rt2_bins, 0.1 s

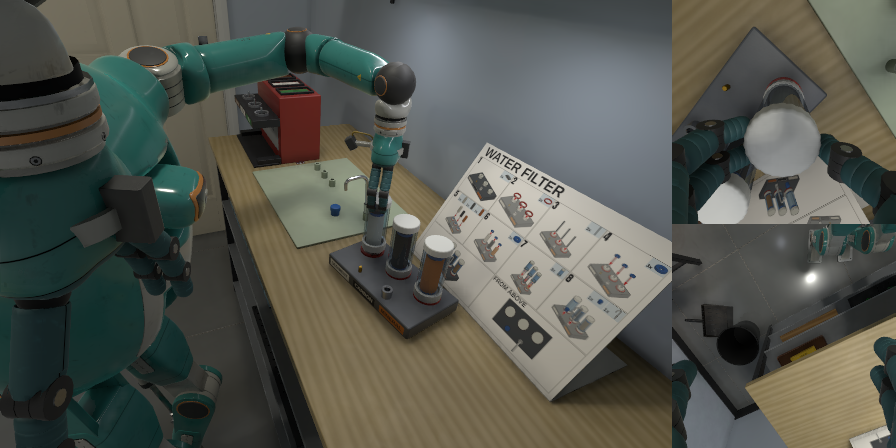R 261 -320 350, 0 0 -100, 0 100 0, 126, tips 0 -75 146, 12 74 147, -12 74 147. L 485 222 170, 0 -1 -100, 25 97 -1, 43, tips 0 30 145, 12 -31 146, -12 -29 146. Base. Camera 398 -477 571, -1 83 -56, 100 4 5

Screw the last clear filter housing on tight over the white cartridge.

0 128 128 128 128 128 128 0 128 128 128 128 128 128 128 128 128 128 129 128 128 127 87 197 128 128 128 128 128 128 128 128 128 128 128 128
